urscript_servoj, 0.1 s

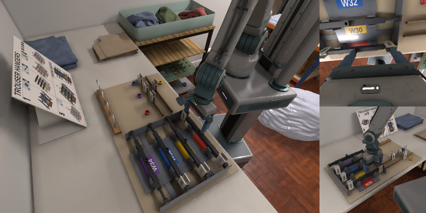R joints -39 26 2 126 -5 29 28, 364 253 107, 1 -3 -100, 29 -96 3, 105. Torso joints 523. Base. Camera 602 630 647, -16 -64 -75, -98 20 4
servoj([-0.6802, 0.4507, 0.0342, 2.1935, -0.0924, 0.5110, 0.4971])
rq_move(12)
set_torso([0.523])
set_base([0.000, 0.000, 0.0000])

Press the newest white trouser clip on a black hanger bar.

servoj([-0.6724, 0.4696, 0.0393, 2.1935, -0.0871, 0.4947, 0.4887])
rq_move(13)
set_torso([0.521])
set_base([0.000, 0.000, -0.0003])
